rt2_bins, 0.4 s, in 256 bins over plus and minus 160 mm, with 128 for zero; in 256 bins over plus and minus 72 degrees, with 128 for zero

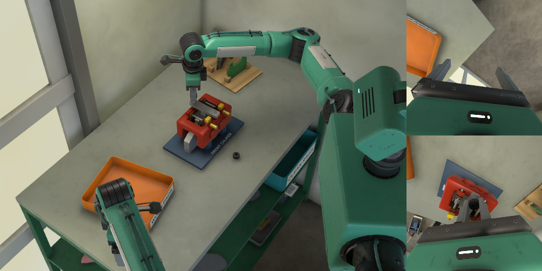R 516 -541 184, 0 -1 -100, 10 -99 1, 23. L 653 46 202, 0 0 -100, 0 100 0, 110. Base. Camera 403 741 1415, 4 -67 -74, -100 -6 0

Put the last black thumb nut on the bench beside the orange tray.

0 132 133 137 128 128 100 255 128 128 128 128 128 128 0 128 128 128
